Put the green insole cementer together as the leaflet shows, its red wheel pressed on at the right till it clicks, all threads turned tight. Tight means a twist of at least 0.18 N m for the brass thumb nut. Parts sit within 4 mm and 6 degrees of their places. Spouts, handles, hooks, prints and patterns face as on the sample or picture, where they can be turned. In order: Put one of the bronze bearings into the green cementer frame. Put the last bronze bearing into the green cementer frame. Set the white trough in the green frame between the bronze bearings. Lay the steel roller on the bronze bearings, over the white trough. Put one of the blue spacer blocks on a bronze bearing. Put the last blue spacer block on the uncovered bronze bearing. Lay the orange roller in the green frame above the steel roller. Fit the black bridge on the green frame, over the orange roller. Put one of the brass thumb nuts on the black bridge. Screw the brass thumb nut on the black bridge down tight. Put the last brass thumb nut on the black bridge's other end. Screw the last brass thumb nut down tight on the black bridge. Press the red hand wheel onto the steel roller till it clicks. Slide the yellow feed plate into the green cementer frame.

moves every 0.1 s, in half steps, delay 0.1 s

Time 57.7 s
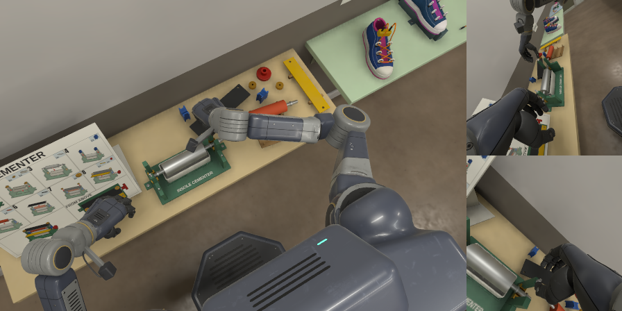C571 R489722353502600501440500580029t516527623i521570624m504572624r488575622l473577609e581690333 L433715279500600500449500414034t515478625i521429626m504429626r488428622l473426609e422707195

R574508568500492500500t499492501e575500473
R573520566500492500500i500501500e566504468
R570528564499492502500e557506467
R570534564499492502500e547506469
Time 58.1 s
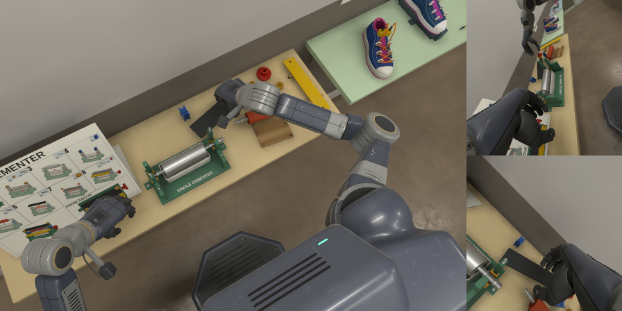C571 R505726368501600501435500576040t515520624i521574625m504574625r488575622l473577609e596690326 L434715279500600500449500414034t515478625i521429626m504429626r488428622l473426609e422707195

R570536564500492500500e539504471
R568534563500492500500e530500478
R568534563499492502500e523500483
R568536563501492503500e517502486
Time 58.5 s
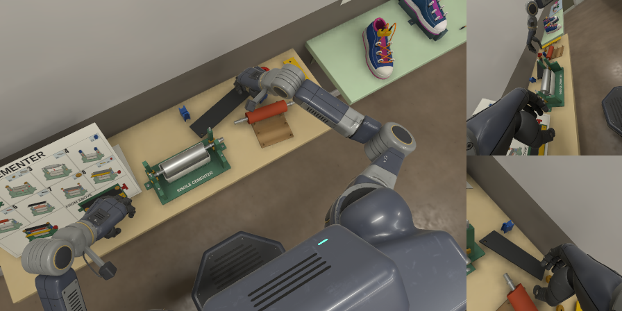C571 R521734383501600500431501572040t515519624i521574625m504574625r488575622l473577609e603691321 L434715279500600500449500414034t515478625i521429626m504429626r488428622l473426609e422707195

R562540557502492501500
R552542547500494500500
R531542526
R511536509
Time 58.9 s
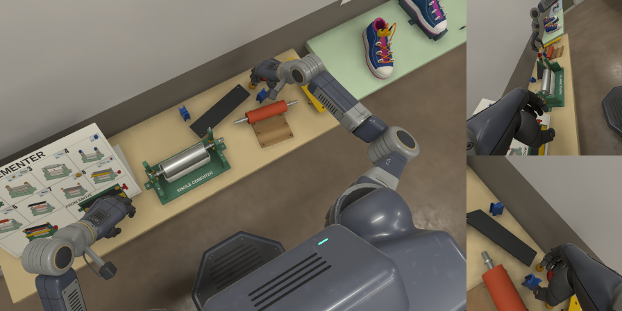C571 R532743393500600499428500569040t515519624i521574625m504574625r488575622l473577609e604693319 L434715279500600500449500414034t515478625i521429626m504429626r488428622l473426609e422707195

R503520499
hold
hold
hold
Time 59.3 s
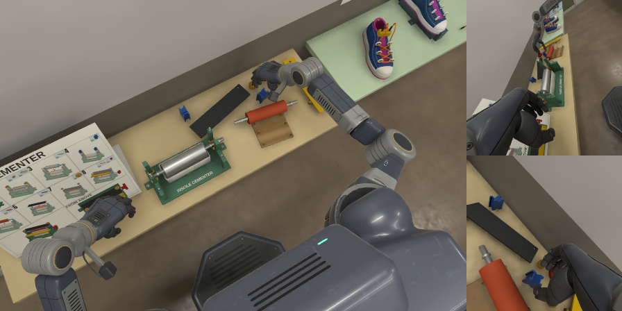C571 R532746393500600500428500569040t515519624i521574625m504574625r488575622l473577609e603694318 L434715279500600500449500414034t515478625i521429626m504429626r488428622l473426609e422707195

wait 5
R498498499
hold
hold
hold
R499514497
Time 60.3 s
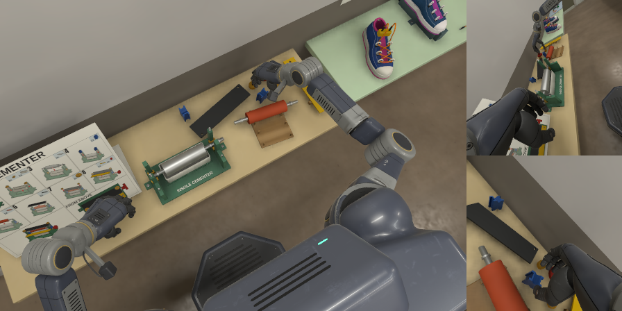C571 R531746394500600500428500569040t515519624i521574625m504574625r488575622l473577609e603694318 L434715279500600500449500414034t515478625i521429626m504429626r488428622l473426609e422707195

R499528497500498500500
R499532497
R498530499e494506499
R499528497
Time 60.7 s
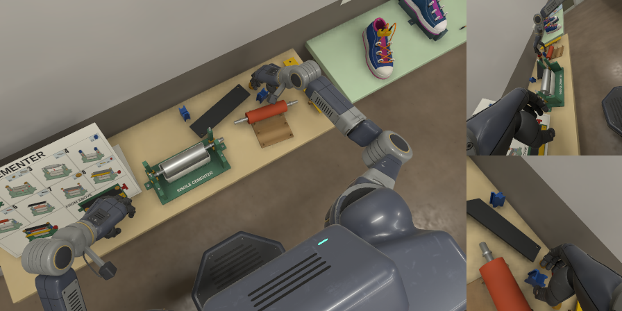C571 R531751394500600500427500569040t515519624i521574625m504574625r488575622l473577609e602696318 L434715279500600500449500414034t515478625i521429626m504429626r488428622l473426609e422707195

R501520498
R501510498
hold
hold
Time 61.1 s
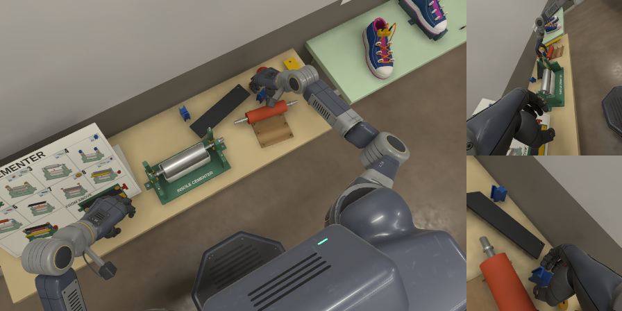C571 R531756394500600500427500569040t515519624i521574625m504574625r488575622l473577609e601697317 L434715279500600500449500414034t515478625i521429626m504429626r488428622l473426609e422707195

Rt500504500i500496500m500496500r500495500l500496500
Rt500505500m500495500l500495500
Rt500505500i500496500m500495500r500494500l500495500
Rt500504500i500496500m500495500r500494500l500495500
Rt500504500i500496500m500495500r500494500l500495500
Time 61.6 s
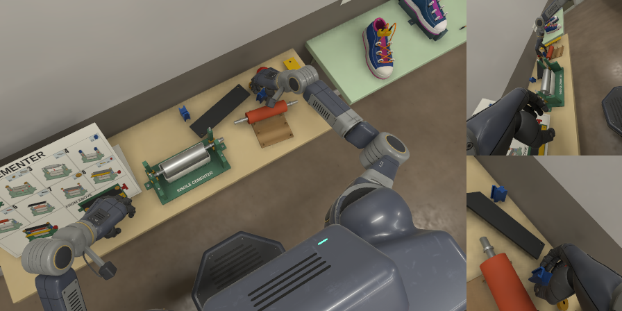C571 R531756394500600500427500569030t515524624i521570625m504569625r488569622l473572609e601697317 L434715279500600500449500414034t515478625i521429626m504429626r488428622l473426609e422707195

Rt500504500i500496500m500495500r500494500l500495500
Rt500504500i500496500m500495500r500494500l500495500
Rt500504500i500496500m500495500r500494500l500495500
Rt500504500i500496500m500495500r500494500l500495500
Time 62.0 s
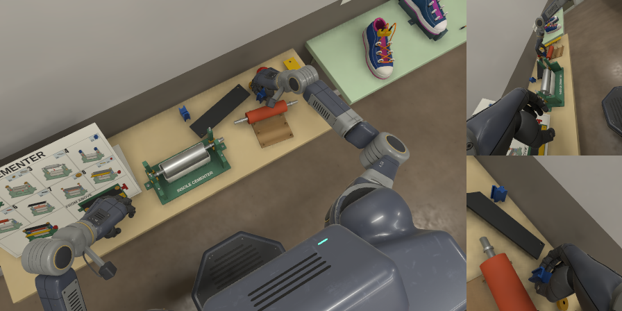C571 R531756394500600500427500569021t515528624i521565625m504563626r488561622l473566609e601697317 L434715279500600500449500414034t515478625i521429626m504429626r488428622l473426609e422707195

Rt500499500i500495500m500500499r500494500l499495500
R501500498t500504499i500499500m500498499r500499499l500496500
Rt500512497i500497499m500497499r500501500
Rt501519494i499494497m500495498l500499500
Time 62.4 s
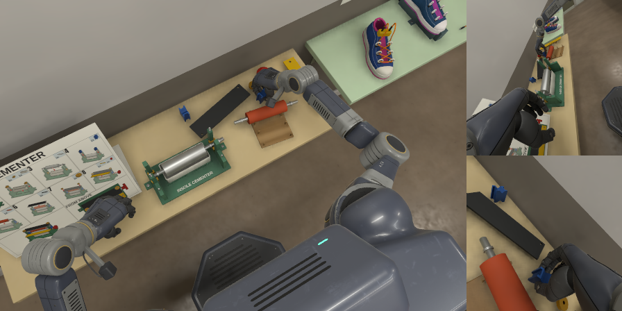C571 R531756394500600500427500569019t515528625i521562626m504562625r488557622l473560609e601697317 L434715279500600500449500414034t515478625i521429626m504429626r488428622l473426609e422707195

Rt501519494i499492497
Ri499491497m500493498r500498499l500499500
Rt500516495i500490497
hold
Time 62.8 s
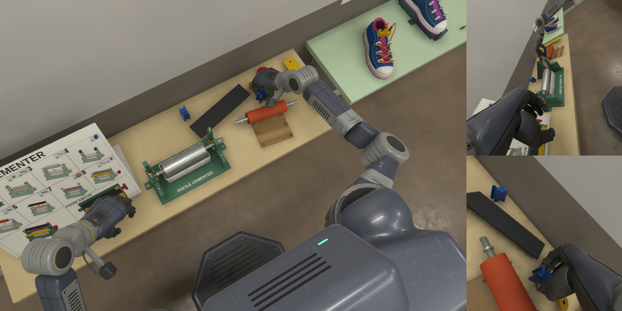C571 R531756394500600500427500569017t516531624i521563625m504562626r488558622l473559609e601697317 L434715279500600500449500414034t515478625i521429626m504429626r488428622l473426609e422707195

hold
R499476497
R495454493500496500500
R483444477500484500500
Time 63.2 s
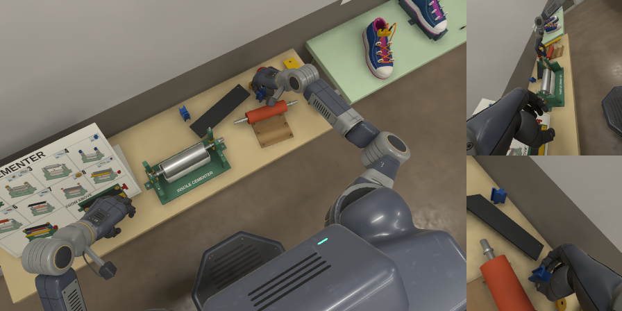C571 R531751393500600500426500568017t516531624i521563625m504562626r487558622l473558609e602696318 L434715279500600500449500414034t515478625i521429626m504429626r488428622l473426609e422707195

R471446461500472500500
R464452453500466500500e506480510
R462456449500466500500e502480513
R460460448500464500500e497484514
